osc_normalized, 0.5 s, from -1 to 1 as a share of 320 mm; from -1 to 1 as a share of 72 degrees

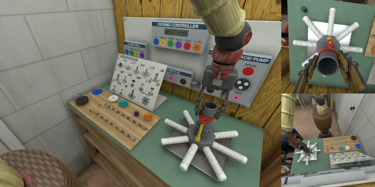R 578 -395 213, 2 -1 -100, 6 100 -1, 58. Base. Camera 112 -348 571, 73 39 -56, 45 -89 -3

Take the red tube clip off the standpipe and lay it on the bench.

[-0.002, 0.000, 0.169, 0.000, 0.000, 0.000, 0.24, 0.000, 0.000, 0.000]
